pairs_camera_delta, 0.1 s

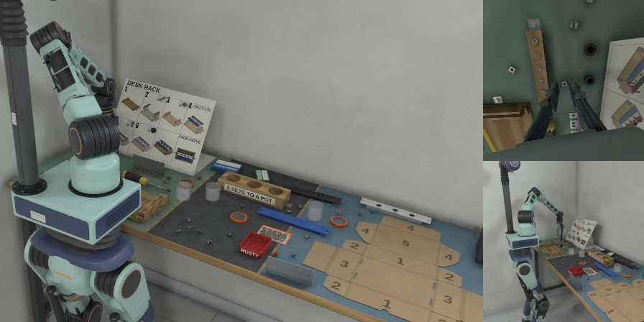R -524 -25 1979, -8 89 46, 22 -43 88, 24. Base. Camera 962, 9 -89 -45

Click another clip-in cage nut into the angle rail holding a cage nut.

position x=-1 y=+4 z=+3 grip=-7
